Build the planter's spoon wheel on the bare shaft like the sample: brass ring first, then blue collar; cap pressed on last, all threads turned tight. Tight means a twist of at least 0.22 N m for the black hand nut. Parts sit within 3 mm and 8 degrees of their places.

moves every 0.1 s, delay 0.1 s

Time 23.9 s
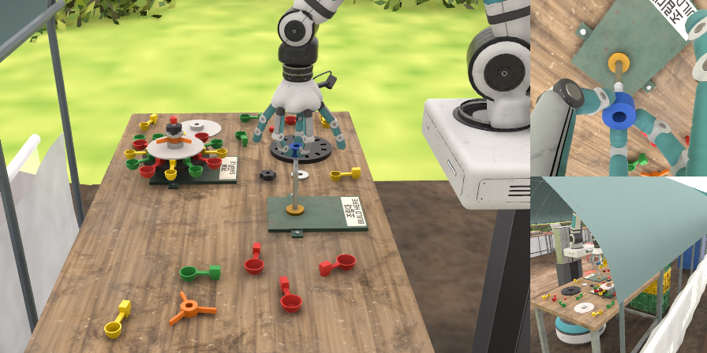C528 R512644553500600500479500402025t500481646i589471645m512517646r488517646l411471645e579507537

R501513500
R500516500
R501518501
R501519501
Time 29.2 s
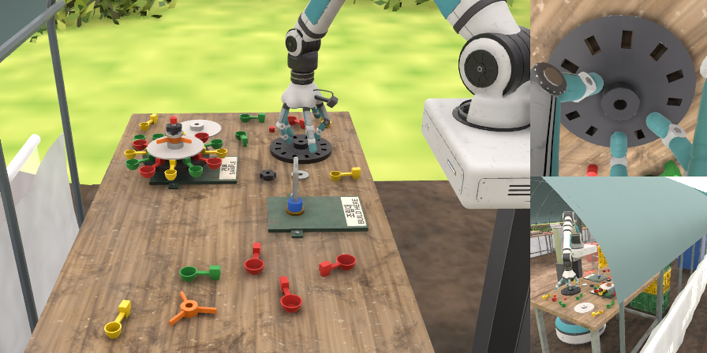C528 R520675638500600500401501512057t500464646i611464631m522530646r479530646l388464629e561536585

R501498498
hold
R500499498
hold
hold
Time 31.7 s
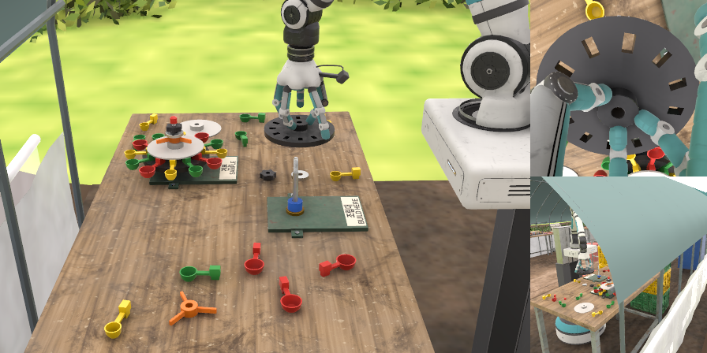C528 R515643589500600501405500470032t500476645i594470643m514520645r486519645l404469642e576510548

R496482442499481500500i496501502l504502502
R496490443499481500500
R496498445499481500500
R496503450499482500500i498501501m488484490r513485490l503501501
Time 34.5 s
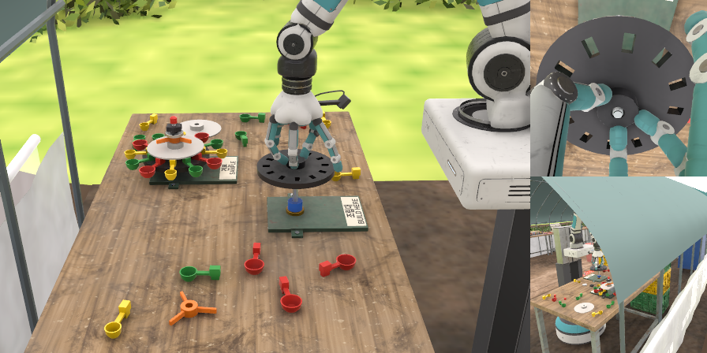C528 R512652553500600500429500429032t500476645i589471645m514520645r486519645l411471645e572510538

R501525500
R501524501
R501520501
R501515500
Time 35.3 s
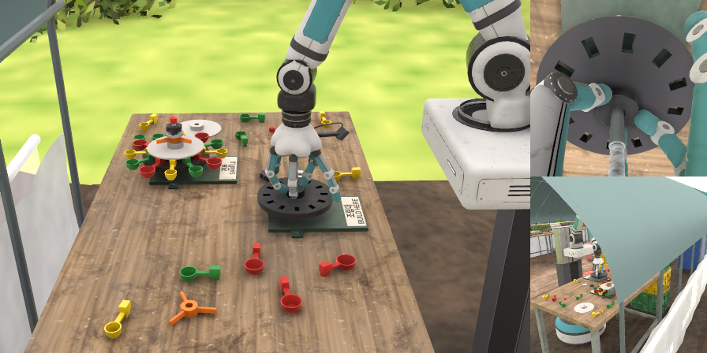C528 R512668553500600500429500429032t500476645i589471645m514520645r486519645l411471645e559516541

hold
hold
R501499500t500515493m490488493r511489493
R500500500t500505498m497496498r504496498
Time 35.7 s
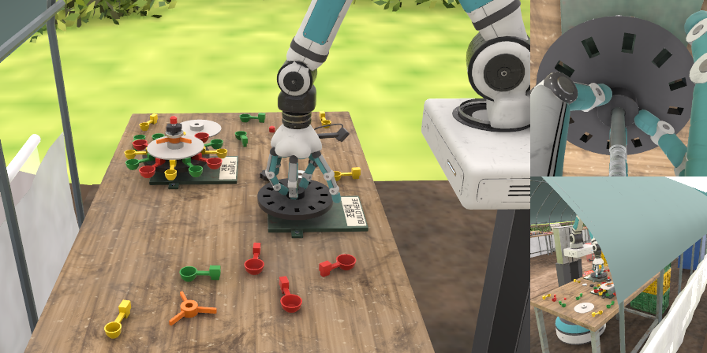C528 R512668553500600500429500429032t500476645i589471645m514520645r486519645l411471645e559516541

Rt500499500m500501500r499500500
Rr500501500
Rm500501500r500501500
R501499501t500500499m500501500r500501500
R501493501t500497500i503499499m502503500r498503500l497499499
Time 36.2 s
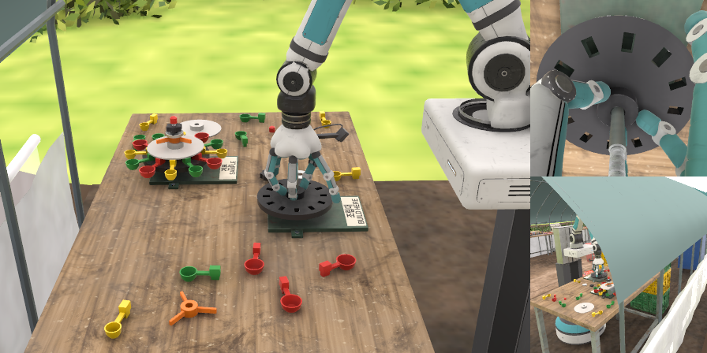C528 R512668553500600500429500429036t500473645i589471645m515522646r485521646l411471645e559516541

R501486500t500496500m503504500r497504500
R502478500i505498497l495498498
R502472500t500498501i511496493l488496493
R501468501t500498501i515495490m501501501r499502501l487496492
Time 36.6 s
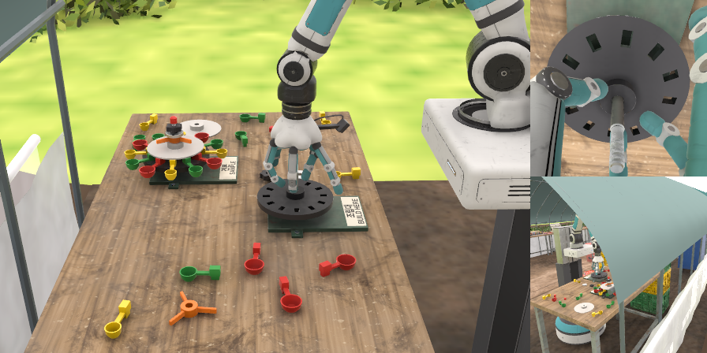C528 R512660553500600500429500429045t500470646i595469642m518525646r482524646l405469642e567512540

R501467499r499502501l487496491
R502468493i511496491l489496491
R505470484500502500500l492497493
R508475469500505500500i505498495l494498495
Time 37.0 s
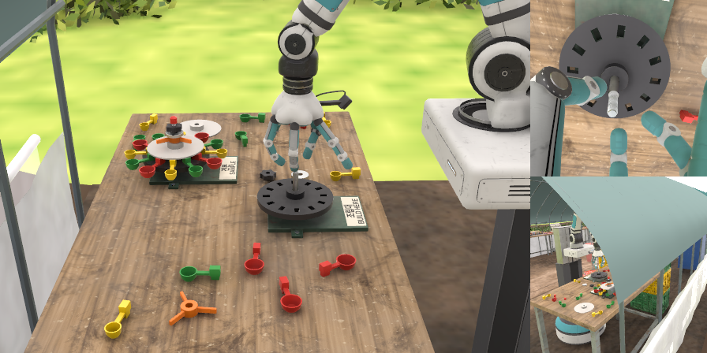C528 R513647550500600500428500430047t500468646i610464632m518526647r481526647l391464632e579507536

R511481455499506500500m501500500
R513493446499507500500
R513505442499507500500i501500499
R513521441499506499500
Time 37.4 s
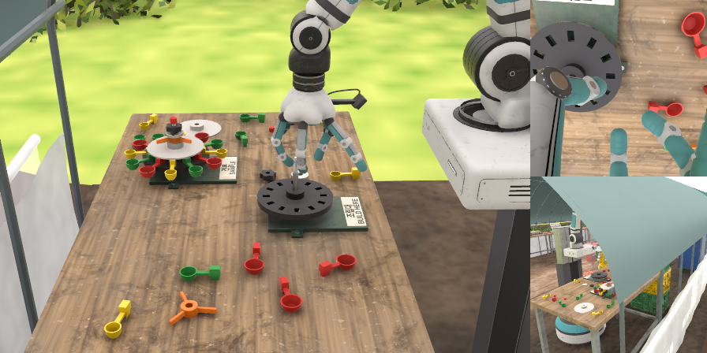C528 R518643528500600501422500438048t500468646i612463629m519526647r481526647l387463629e586505530

R513533442499506499500
R513542445499506500500
R513546449499505500500
R510546462499503500500
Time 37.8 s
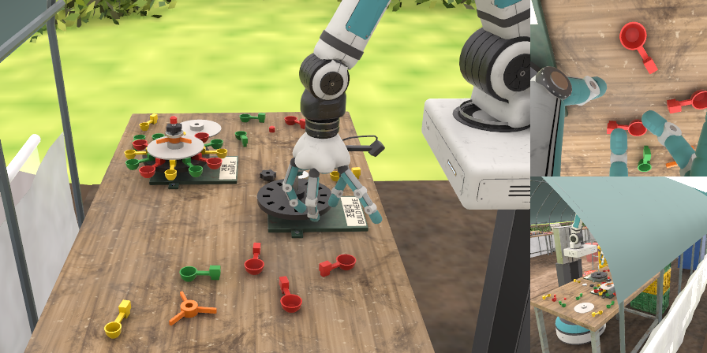C528 R523659504501600501417501444048t500468646i612463629m519526647r481526647l387463629e573510521

R506542476499502500500
R503533490
R502522497
R501510501
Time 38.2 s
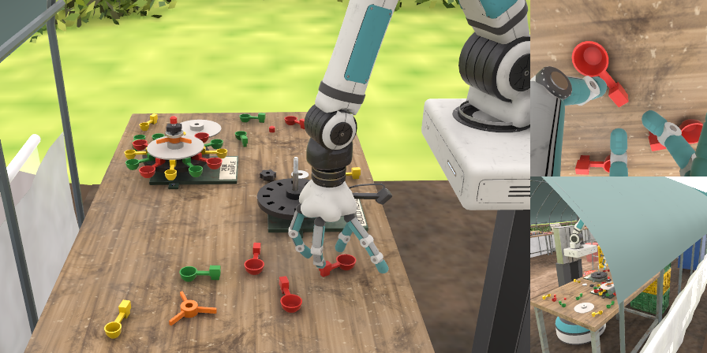C528 R524673498501600501416501446048t500468646i612463629m519526647r481526647l387463629e560517513

R501503501
hold
hold
R501504501t500501500m498499500r501499500
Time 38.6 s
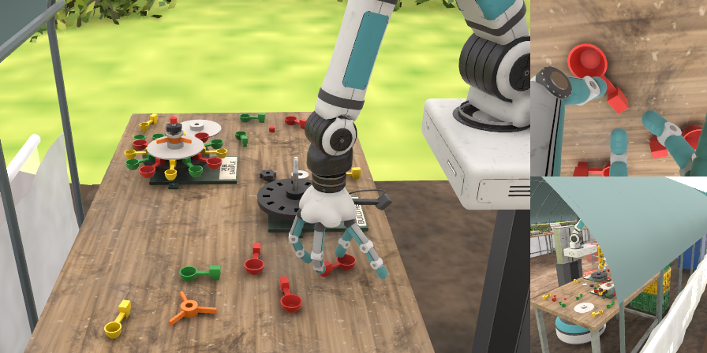C528 R524674498501600500416501446048t500468646i612463629m519526647r481526647l387463629e559517512

R501509502500501501500t500505500m496496500r503496500
R501509502t500508500m495493500r505493500
R501505501t500510500m494491500r506491500
R501502501t500511500m493490500r507490500
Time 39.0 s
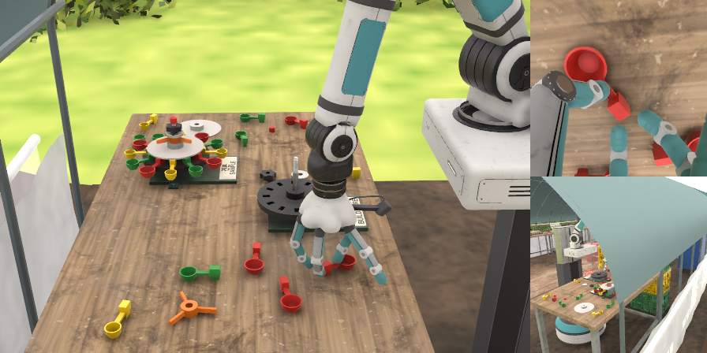C528 R524678498500600500415500447033t500476646i612463629m515520647r486520647l387463629e556519511

Rt500506500m496495499r504495499
Rt500502499i499500501m498497498r502497498l502501501
R501499501t500503497i497501503m496496496r503496496l505502504
R501493502500501500500t500505496i494502505m495494496r505494496l506502505
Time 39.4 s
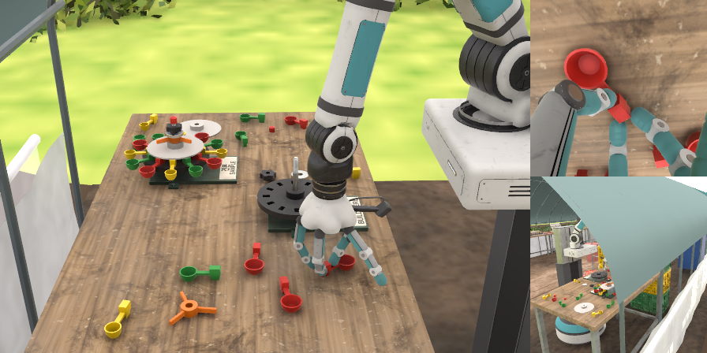C528 R524678498500600500415500447021t500482645i612464630m512515646r489515646l390464631e556520511

R500485506500503500500i494502505r504496497l506502505
R499477517499510500500t500506497i494502505r504496497l506502505
R499471528499517500500i494502505r504496498l506502505
R499469540500524500500i494502504l506502504
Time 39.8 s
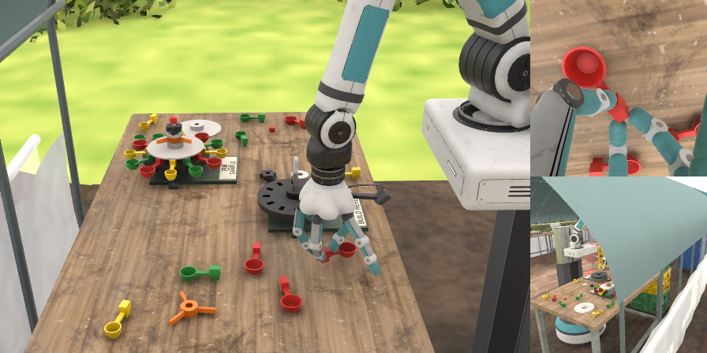C528 R523669504500600499409500459019t500483644i604466636m511514645r489514645l396467637e564514518

R499469548501530500500i494502504l506502504
R500472551500533500500i494502504l507502504
R502476552500533500500i493502504l507502504
R504483552501534500500i493502504l507502504
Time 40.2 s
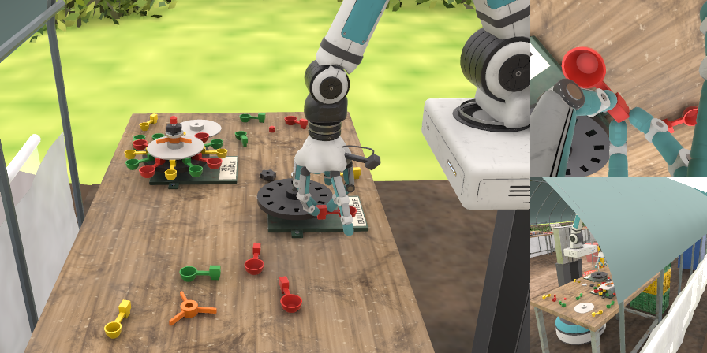C528 R523658525500600499400500503019t500483644i597468641m511514645r489514645l404469642e576508529

R504491551501533499500t500505498i493502504l506502503
R504504544501529499500i494502503l505502502
R504515535501523500500
R503520521501514500500
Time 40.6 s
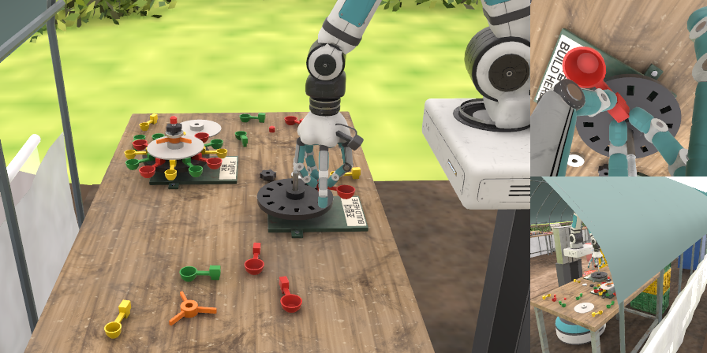C528 R525658543500600499410500544019t500483645i590471645m511514645r489514645l411471645e576508535

R502518510501506500500t500506497m495495497r504495497
R501511503
hold
R501500501500500500500
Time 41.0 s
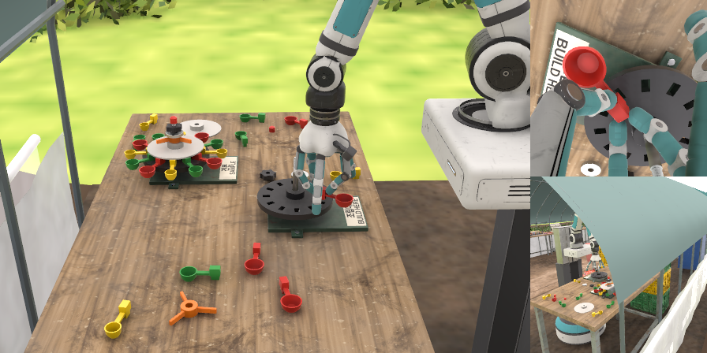C528 R526664546500600500413500549018t500483645i589471645m511514645r489514645l411471645e571510537

hold
hold
R500501500
R500503500500499500500
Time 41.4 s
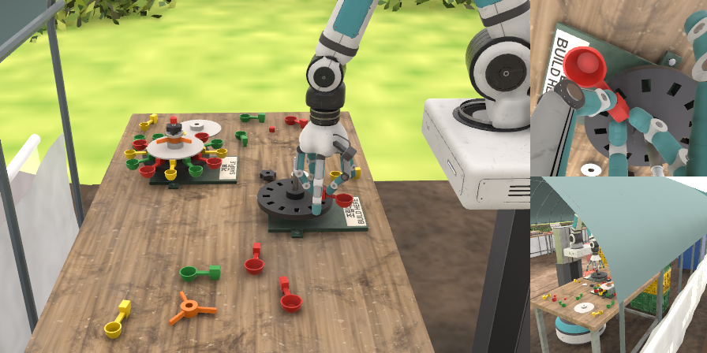C528 R526664546500600500413500549018t500483645i589471645m511514645r489514645l411471645e570510537

R500506500
R500508500
R500508501
R501507501
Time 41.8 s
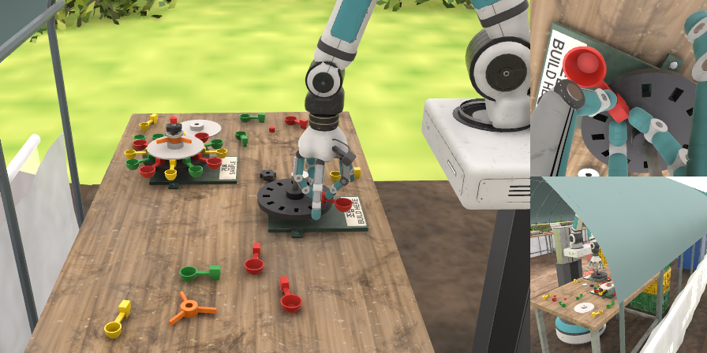C528 R525667546500600500413500548018t500483645i589471645m511514645r489514645l411471645e567512538

hold
hold
hold
R501500500t500503499m498497499r502497499
R501501500t500501500m500499500r500499500
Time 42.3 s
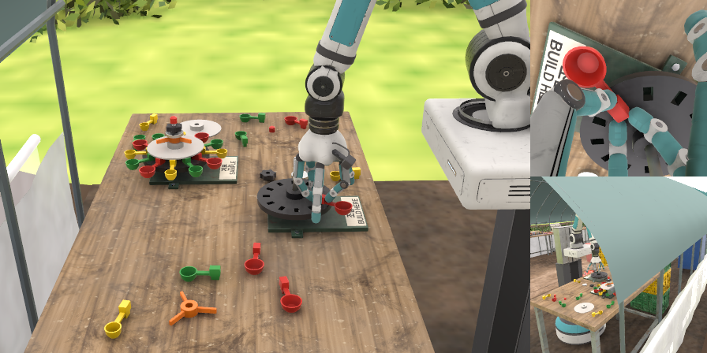C528 R525668546500600500413500549019t500483645i589471645m511514646r489514645l411471645e565512538

Rt500499500m500501500r500501500
Rm500501500r500501500
Rt500499499m500501499r499501499
R501498501t500498500i502500499m501502500r499502500l498499499
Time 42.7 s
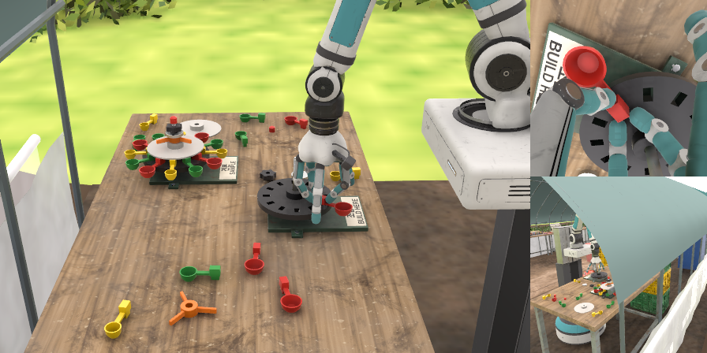C528 R525669545500600500413500549021t500482645i589471645m512515646r488515646l411471645e565513538

R501493501t500494500i504499498m504505500r497505500l496499498
R501487501t500490501i514496492m506508501r495508501l486495493
R501479500i516495490l486495492
R500474499i515495490r497505501l485495490
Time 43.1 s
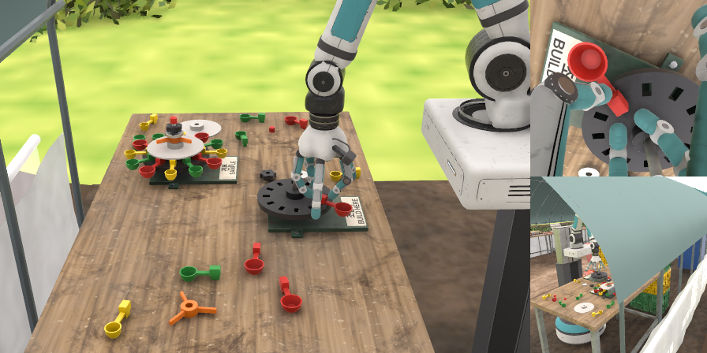C528 R526663546500600500413500549038t500473646i600468639m516522646r484521646l400467639e571510537

R498473494500502500500t500498501i511496492m501503500l489496491
R496475487500504500500i507498494l491497493
R492479475500508500500i504499496m500501500
R488486464500512500500t500499500
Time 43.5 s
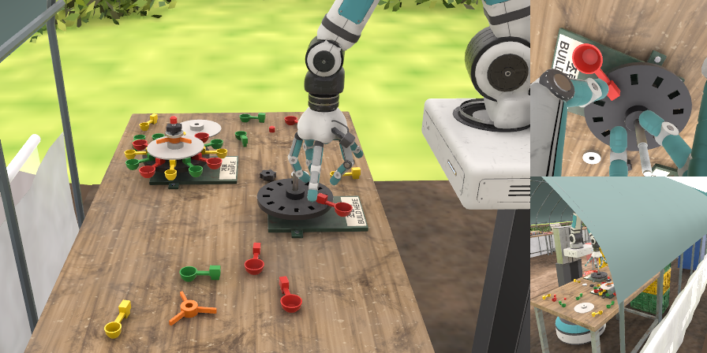C528 R523653540500600500416500554043t500471647i610465632m517524646r483523647l388464630e581507533

R485496456500515500500i504499496l499500499
R484505453499517500500i504499496
R484513453499518500500
R484519453499519500500i504498496
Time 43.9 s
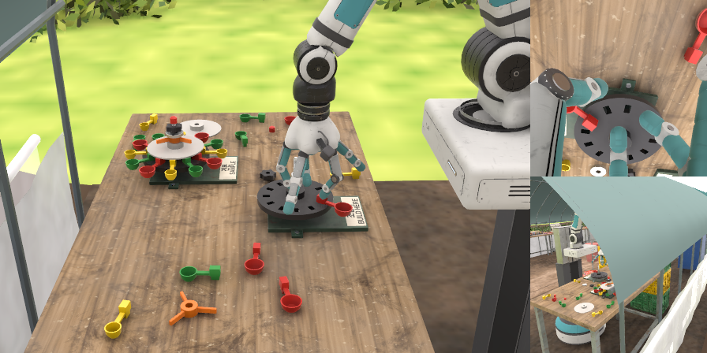C528 R516654520500600501431500573043t500470646i609465633m517524646r483523647l387464629e575508527

R484523453499519500500i504498496
R484525452499520501500
R484525453499521501500i504499496
R484525454499521501500
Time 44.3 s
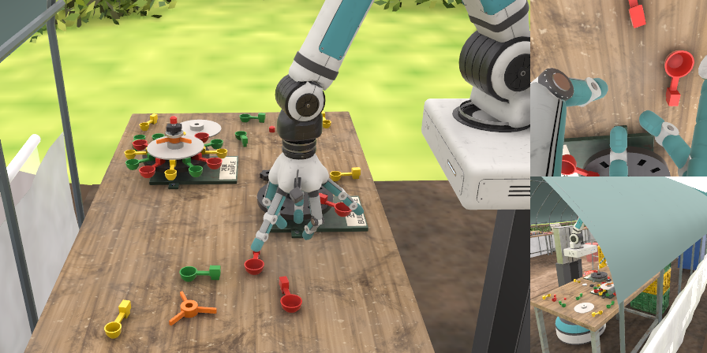C528 R509664500500600501455499589043t500470646i611464631m517524646r483523647l387463629e561516517

R487523461499519500500
R490521469499516500500
R494516482499510501500
R497510492499504501500
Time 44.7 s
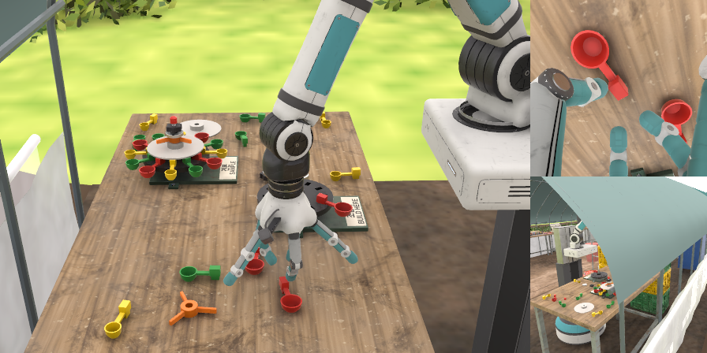C528 R504673486500600501477499597043t500470646i611464631m517524646r483523647l387463629e552523508

R500504499
hold
R501500501
hold
